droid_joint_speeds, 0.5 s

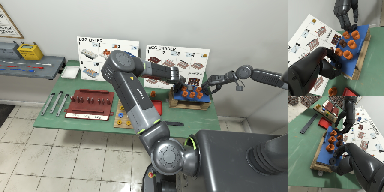R joints 98 41 -111 95 117 -41 -38, 476 -104 134, 0 0 -100, 23 97 0, 29, tips 15 25 124, 24 69 125, 6 69 125, -10 40 65, -22 40 58. L joints 112 36 -129 109 68 -30 49, 474 96 133, 0 1 -100, -77 63 1, 30, tips 15 -25 124, 23 -69 125, 6 -70 125, -10 -41 64, -22 -40 58. Torso joints 357. Base. Camera -103 303 842, 58 0 -81, 6 -100 4

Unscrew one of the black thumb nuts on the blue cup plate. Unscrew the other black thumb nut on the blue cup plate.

[0.42, -0.10, -0.57, 0.36, -1.04, 0.48, 1.91, 0.69, 0.000, 0.000, 0.000, 0.000, 0.000, 0.000, 0.000, 0.000, 0.000, 0.000, 0.000, 0.000, 0.001, -0.002, 0.003, -0.29, 0.13, 0.36, -0.31, 1.30, -0.13, -2.14, 0.69, 0.000, 0.000, 0.000, 0.000, 0.000, 0.000, 0.000, 0.000, 0.000, 0.000, 0.001, 0.002, -0.001, 0.000, 0.002, 0.001, 0.000, 0.000, 0.000]
